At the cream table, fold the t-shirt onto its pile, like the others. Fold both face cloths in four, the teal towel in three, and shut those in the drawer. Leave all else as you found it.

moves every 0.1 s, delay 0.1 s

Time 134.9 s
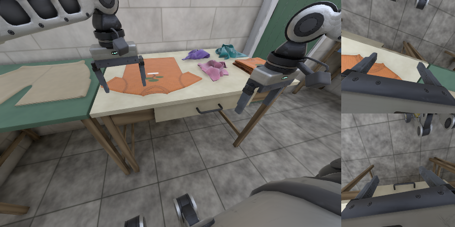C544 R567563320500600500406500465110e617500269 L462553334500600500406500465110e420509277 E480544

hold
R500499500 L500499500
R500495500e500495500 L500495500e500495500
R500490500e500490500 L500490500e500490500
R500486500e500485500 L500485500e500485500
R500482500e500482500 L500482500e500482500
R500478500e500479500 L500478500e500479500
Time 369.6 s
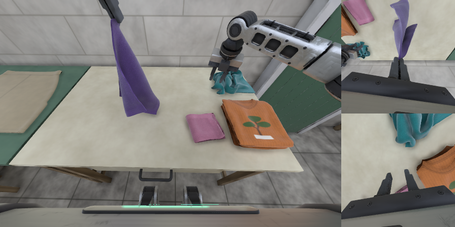C552 R552581362500598518594506466035e597534296 L467517335512593535406500533002e404501289 E500552

L497492493
L499497498
hold
hold
L500500500500501500500
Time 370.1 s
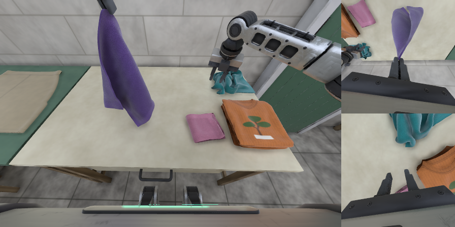C552 R552581362500598518594506466035e597534296 L467515333513593534406500534002e403500288 E500552

hold
hold
hold
hold
hold
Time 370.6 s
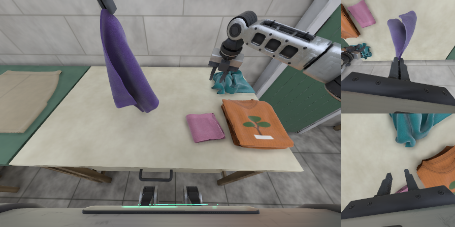C552 R552581362500598518594506466035e597534296 L467515333513593534406500535002e403500288 E500552

hold
hold
hold
hold
hold
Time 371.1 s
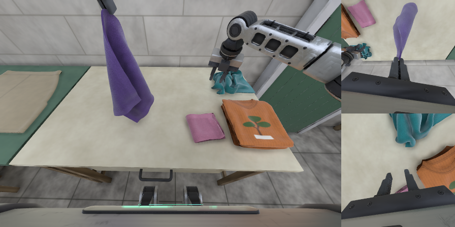C552 R552581362500598518594506466035e597534296 L467515333513593534406500535002e403500288 E500552

hold
hold
hold
hold
hold
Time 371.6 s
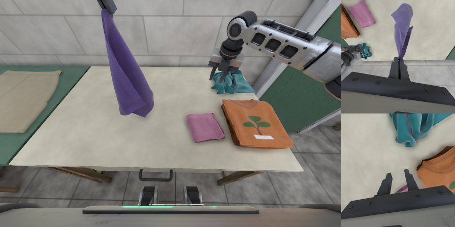C552 R552581362500598518594506466035e597534296 L467515333513593534406500535002e403500288 E500552

hold
hold
hold
hold
hold
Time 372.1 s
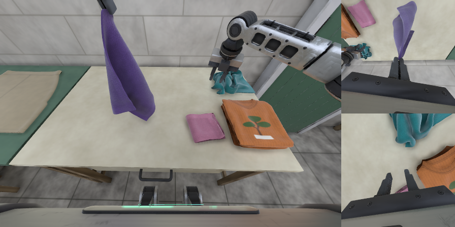C552 R552581362500598518594506466035e597534296 L467515333513593534406500535002e403500288 E500552

hold
hold
hold
hold
hold
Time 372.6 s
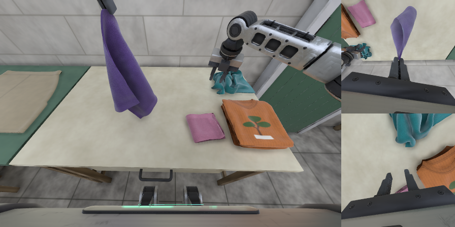C552 R552581362500598518594506466035e597534296 L467515333513593534406500535002e403500288 E500552

hold
hold
hold
hold
hold
